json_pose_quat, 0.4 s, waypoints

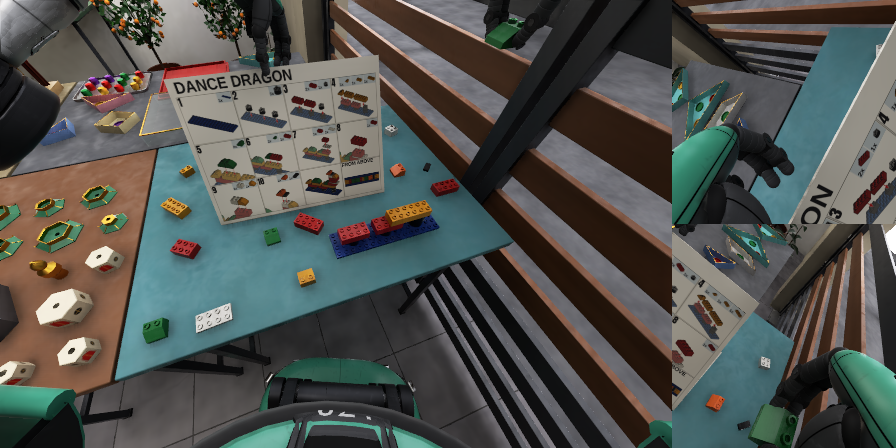R 545 -201 1132, 0 0 -100, 94 34 0, 26, tips 16 25 124, 23 66 125, 6 66 125, -10 43 56, -22 42 51. L 671 154 1047, -17 3 -98, -96 20 17, 55, tips 14 -10 124, 24 -81 126, 5 -78 125, -10 -41 64, -22 -39 57. Base. Head 3 44. Camera 162 4 1227, 57 4 -82, 5 -100 -1
{"right": {"position": [0.545, -0.201, 1.132], "rotation": [0.001, -0.575, -0.818, -0.001], "gripper": 0.026, "thumb": [0.016, 0.025, 0.124], "index": [0.023, 0.066, 0.125], "middle": [0.006, 0.066, 0.125], "ring": [-0.010, 0.043, 0.056], "little": [-0.022, 0.042, 0.051]}, "left": {"position": [0.671, 0.154, 1.047], "rotation": [0.058, 0.630, -0.772, -0.065], "gripper": 0.055, "thumb": [0.014, -0.010, 0.124], "index": [0.024, -0.081, 0.126], "middle": [0.005, -0.078, 0.125], "ring": [-0.010, -0.041, 0.064], "little": [-0.022, -0.039, 0.057]}, "base": [0.000, 0.000, 0.000], "head": [0.052, 0.768]}

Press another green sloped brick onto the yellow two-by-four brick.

{"right": {"gripper": 0.011, "thumb": [0.019, 0.053, 0.114], "index": [0.022, 0.051, 0.121], "middle": [0.005, 0.053, 0.120], "ring": [-0.010, 0.044, 0.055], "little": [-0.021, 0.041, 0.051]}, "left": {"position": [0.682, 0.160, 1.100], "gripper": 0.059, "thumb": [0.015, -0.010, 0.125], "index": [0.023, -0.084, 0.126], "middle": [0.006, -0.083, 0.125], "ring": [-0.010, -0.040, 0.066], "little": [-0.021, -0.039, 0.059]}}
